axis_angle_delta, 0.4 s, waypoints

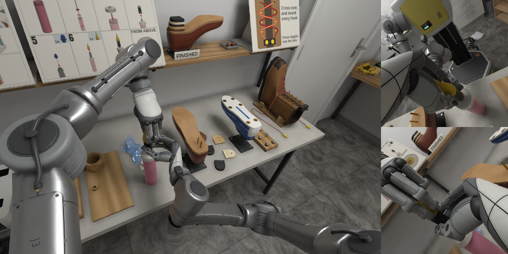R 626 9 219, 77 64 -4, 64 -77 0, 20, tips 15 28 135, 24 65 135, 7 65 134, -12 65 131. L 630 11 255, 0 0 -100, 99 13 0, 16, tips 16 -34 133, 25 -70 136, 6 -64 134, -11 -46 61. Base. Camera 176 118 713, 64 -37 -67, -44 -89 7

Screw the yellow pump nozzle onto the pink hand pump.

right position: 0.0 -0.1 0.0; rotation: 0.49 0.09 0.87 0.3; gripper: 2.2; thumb: 0.0 -0.1 0.1; index: 0.0 0.1 0.0; middle: 0.0 0.1 0.0; ring: 0.0 0.1 0.0
left position: 0.0 0.1 0.1; rotation: 0.57 -0.77 -0.28 0.2; gripper: 1.8; thumb: 0.0 0.1 0.0; index: 0.0 -0.1 0.0; middle: 0.0 -0.1 0.0; ring: 0.0 0.0 0.0
base: 0.0 0.0 0.0
